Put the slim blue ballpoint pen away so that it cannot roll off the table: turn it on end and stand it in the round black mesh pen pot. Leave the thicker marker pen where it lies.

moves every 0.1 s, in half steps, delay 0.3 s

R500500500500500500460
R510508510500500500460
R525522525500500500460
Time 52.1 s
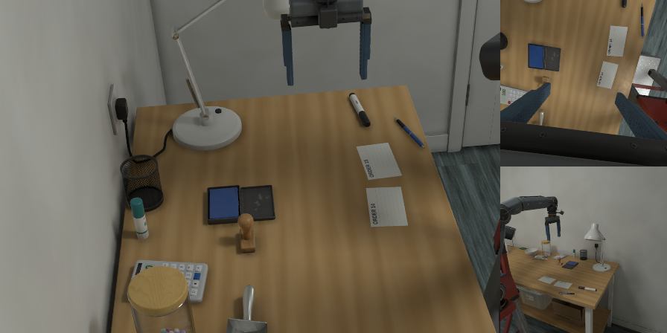C538 R523713588499600500600501505128e627658582

R541536541498498500500
R554546554496498500460
R560552560496498498460
R562554560496496498460
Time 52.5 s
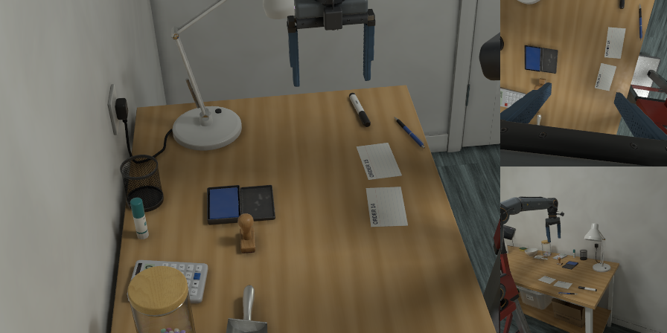C538 R526717591499600500600501505113e630657583

R562554560496496498460
R562552560494496498478
R558556560494494498500
R558556560492492498500
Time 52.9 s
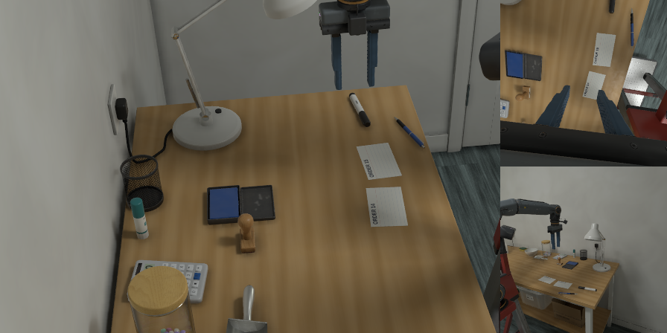C538 R539729604500600496600500508043e640655584

R558556560492492498500
R554556564492492498500
R550558564490492496500
R548560564488490496500
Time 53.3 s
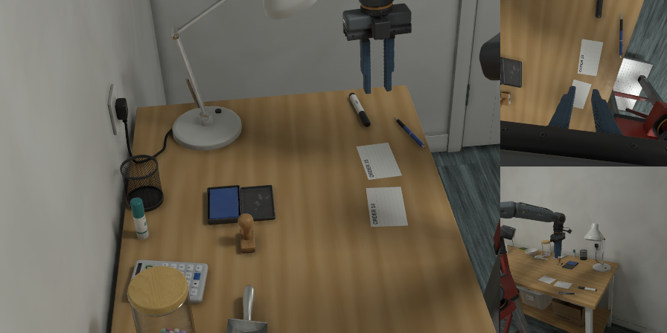C538 R552741618502599490599500513032e647654585

R544562564488490496500
R540562565486490496500
R534564567486488496500
R528564569486486496500
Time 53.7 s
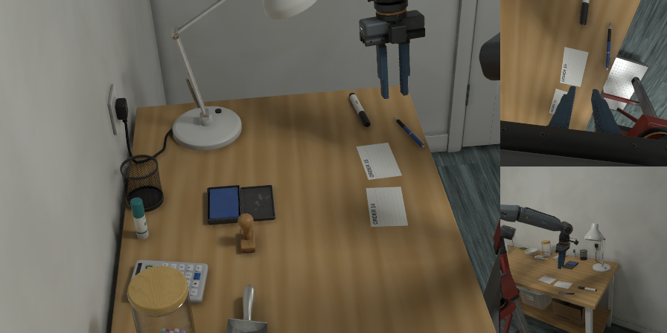C538 R563754632505598481598499520032e645654589

R520566569484486495500
R513566571482486495500
R506558560484488495500
R500546546490490498500
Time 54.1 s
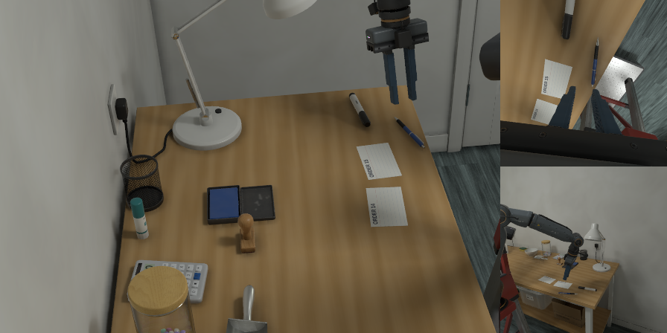C538 R570768647510595470596499529032e635658601

R499526526494494498500
R500510510
hold
R500500500
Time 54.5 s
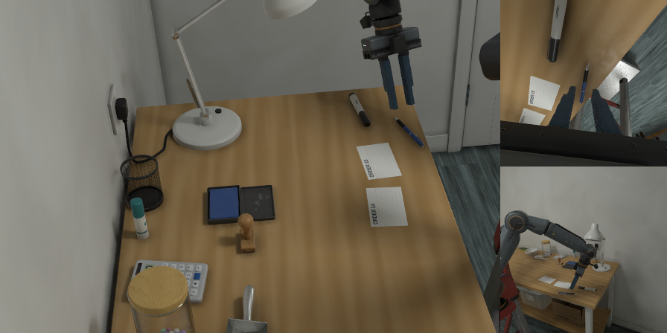C538 R571780659515591461593500537032e624666617

hold
R500520500
R500550500
R500556500500502500500
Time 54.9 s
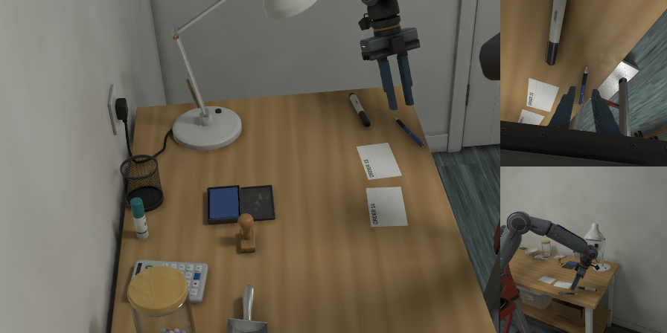C538 R571781659516590460593500537032e623667619

R500538500
R500522500
R500512500
R500506500
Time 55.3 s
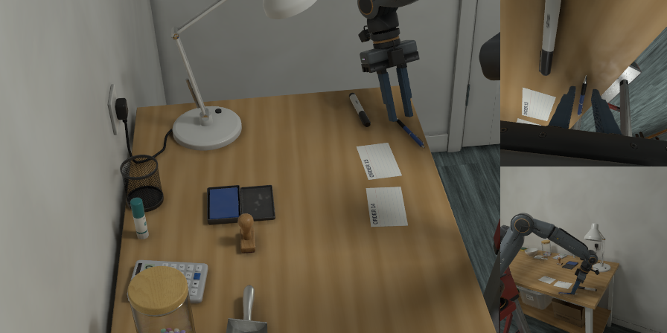C538 R571790659516590460593500537032e620669622

hold
hold
R500500500500500500468
hold
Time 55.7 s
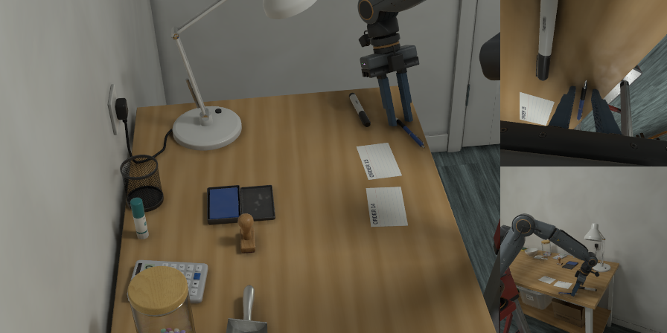C538 R571792659516590460593500536032e619670623

hold
hold
hold
hold
hold
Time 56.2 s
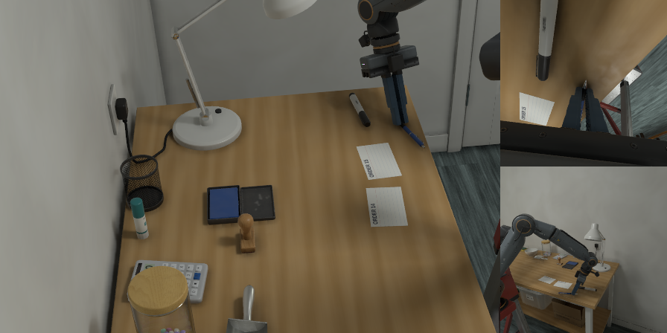C538 R571792659516590460593500536008e619670623

hold
R488478488504494508500
R475456473507486514500
R461436459509480520500
R452430450509478524500
R446424444511476526500
R442428442511476526500
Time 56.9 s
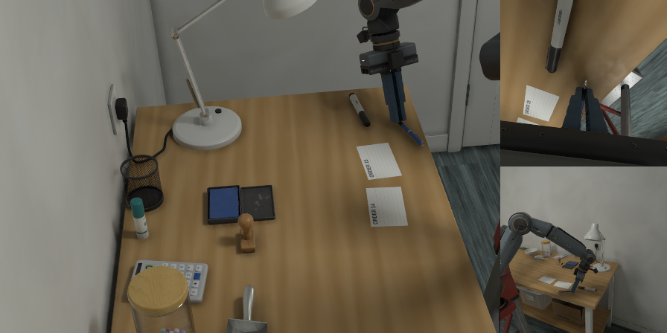C538 R568787657513592464591504541008e622667618

R438432442509476526500
R434436442509476526500
R428440439511476524500
R424444439511476524500
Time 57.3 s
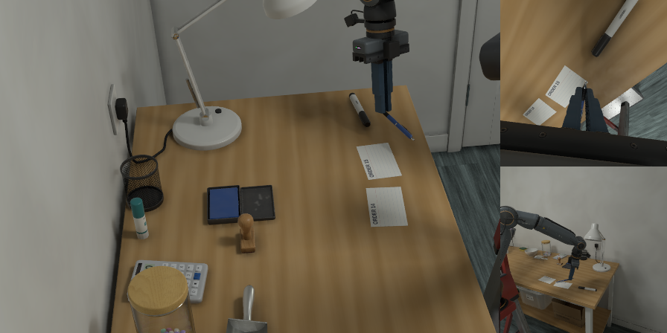C538 R557772645501596473580515558008e631659603

R420450441509476526500
R416454443509478526500
R410460445509478524500
R406462447509476524500
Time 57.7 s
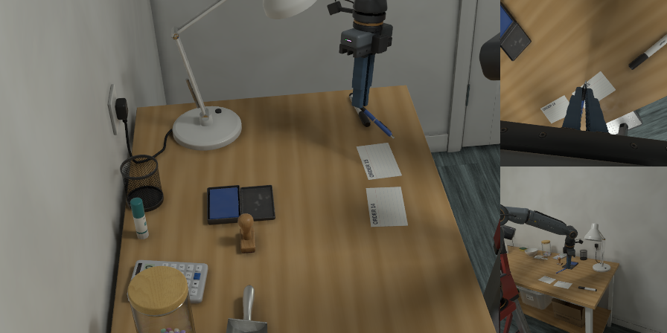C538 R541758631487597481564523573008e636656594

R404468451509478526500
R400472454509478526500
R397476458509478524500
R395478460509478524500
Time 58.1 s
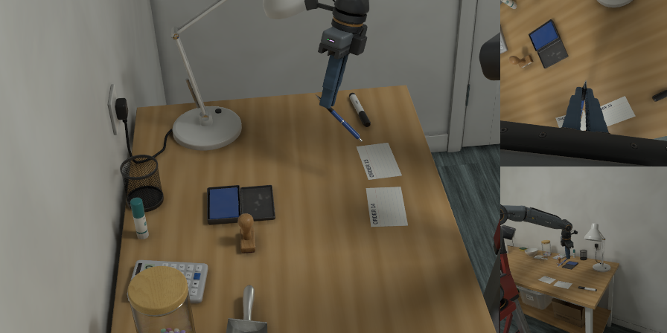C538 R522749619473595485545527585008e635656590

R391480464509478526500
R389484470509478524500
R389486474509480524500
R389488476509480524500
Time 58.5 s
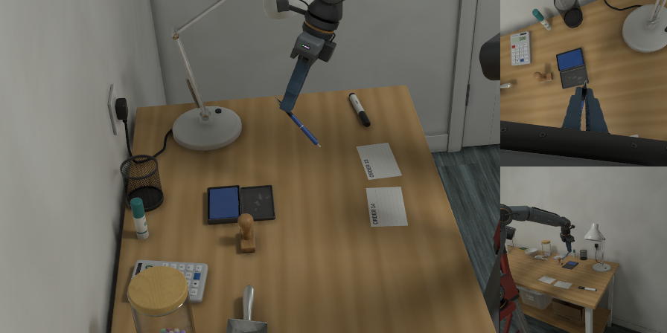C538 R499743609459590486525526593008e628658590

R389490480509480524500
R387492484509480524500
R386492488509480524500
R386492490509480522500
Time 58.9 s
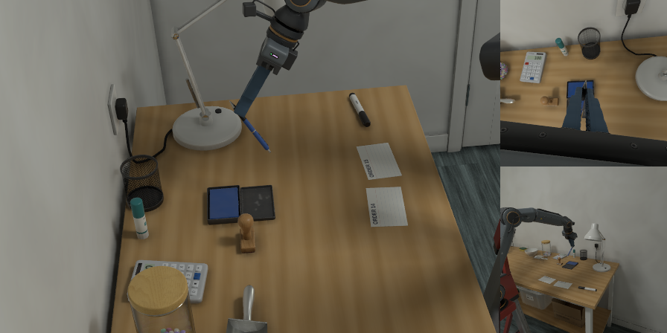C538 R472739602445582484503521598008e611665591

R384492494509480522500
R384494496509482524500
R386496500509482524500
R390494500507482522500
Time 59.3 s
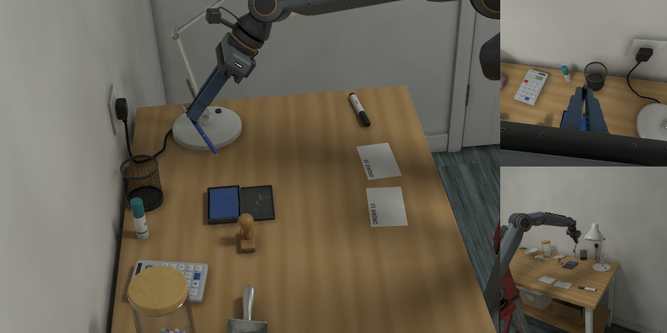C538 R451737599436575481487514598008e599673592

R410496503505486518500
R436498506503490514500
R466498505502494508500
R488502504
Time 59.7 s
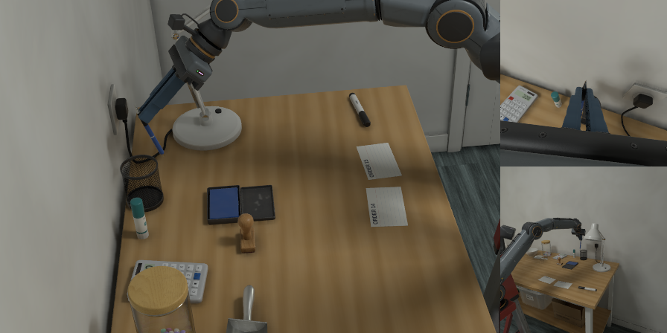C538 R426735597429566476471504596008e580689595

R500498502500500502500
R500502502
hold
R500506502
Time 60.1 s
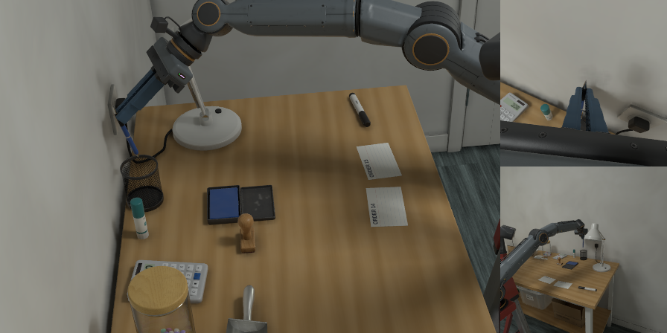C538 R417735597426562473466500594008e573699597

R496524502
R492548504
R494570502
R500580502
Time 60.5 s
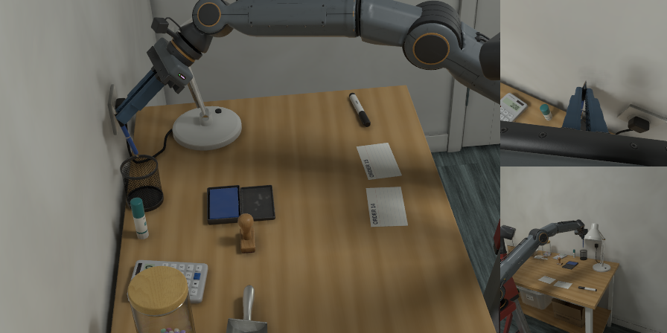C538 R417736598426562473466500594008e573699597

R502586500
R502584500
R500566500
R500544500
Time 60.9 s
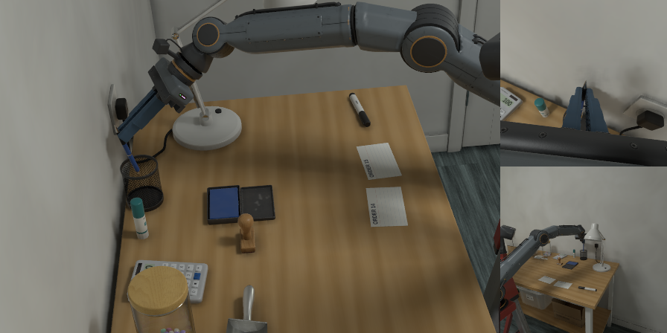C538 R416750598426561473466500594008e572700597

R502524500
R502512500
R500504500
hold
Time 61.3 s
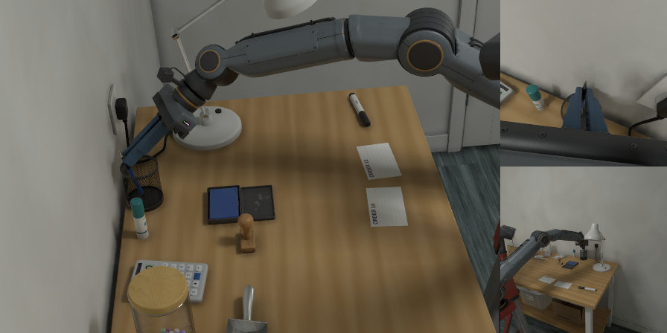C538 R416765598426561473466500594008e571703598

hold
R500502500500500500518
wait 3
R500502500
hold
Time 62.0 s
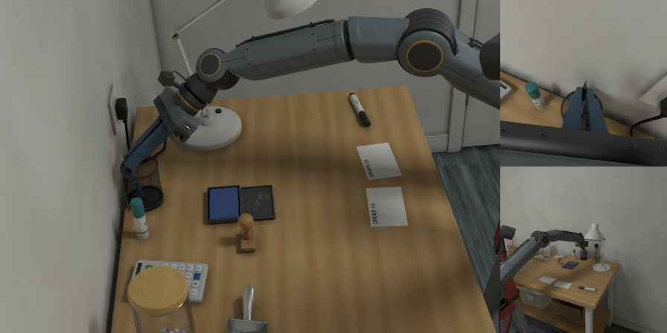C538 R416766598426561473466500594008e571703598

R508492502
R520476507
R534454511
R543440516
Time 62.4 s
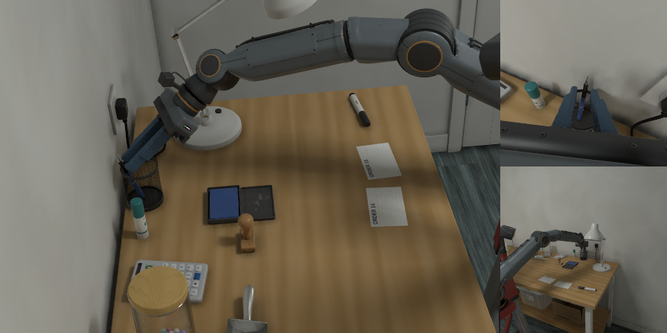C538 R416766598426561473466500594026e571703598

R545428516500500500540
R542424513500500498540
R534428511500500498540
R524440511500500500540
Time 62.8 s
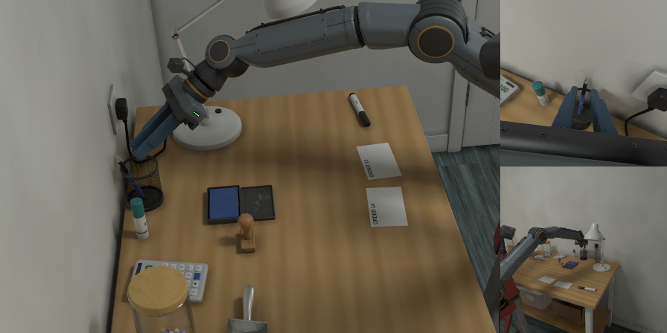C538 R423757601425561473466500594026e577694598

R516462507500498500525
R508482502
hold
hold
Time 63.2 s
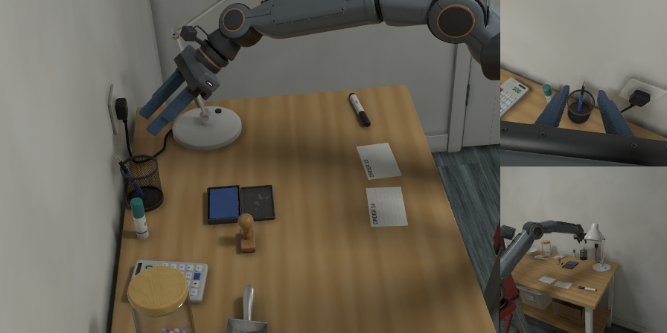C538 R430742603425561473467500594066e585685598

hold
hold
hold
hold
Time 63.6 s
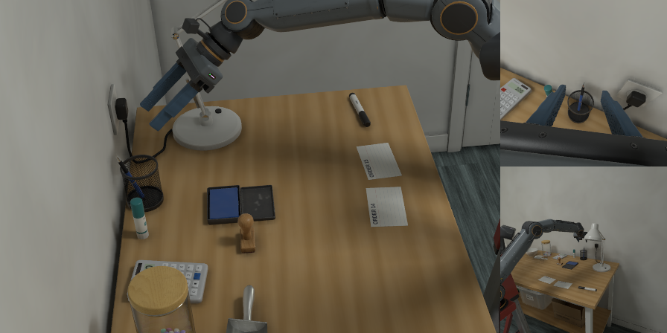C538 R431740604426561473466500594070e586684598

hold
hold
hold
hold
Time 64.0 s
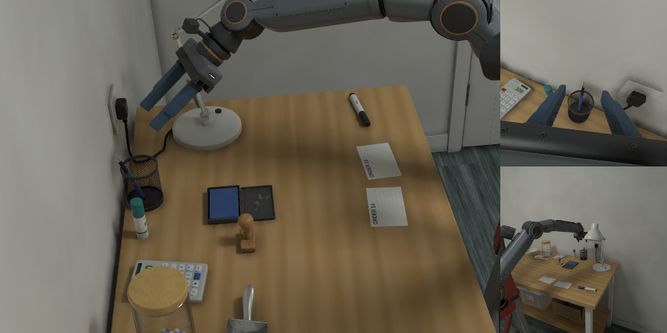C538 R431740604426561473466500594070e586684598

hold
hold
hold
hold
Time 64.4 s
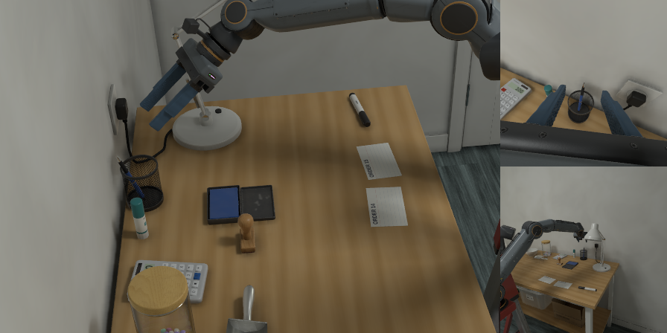C538 R431740604426561473466500594070e586684598

done
